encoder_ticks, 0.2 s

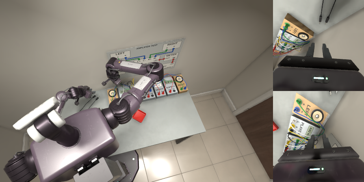R joints 76 72 -93 110 -70 -18 -159, 435 -347 989, 14 -6 -99, 96 25 12, 27. L joints 29 2 -45 81 -54 -50 39, 482 -159 969, 24 -53 -81, 91 41 0, 27. Torso joints 874. Base. Camera -170 -156 2067, 38 -25 -89, -54 -84 0
2908,2868,986,3297,1247,1847,238,27,2378,2069,1539,2974,1435,1483,2487,27,874,0,0,2048

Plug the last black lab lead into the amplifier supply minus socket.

2908,2866,986,3296,1246,1847,239,27,2370,2082,1523,2965,1477,1511,2457,27,874,0,0,2048
